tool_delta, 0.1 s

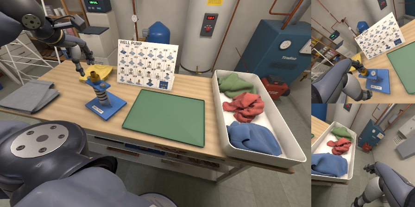R 536 311 107, 0 100 0, 59 0 81, 96, tips 15 -12 123, 21 106 124, 4 106 125, -13 107 122, -28 104 102. L -267 250 427, -1 100 1, -1 1 -100, 63, tips 15 -8 125, 23 -86 126, 7 -85 126, -10 -40 66, -21 -39 59. Base. Head 36 47. Camera 585, 0 73 68, 100 0 0

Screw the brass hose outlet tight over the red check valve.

done
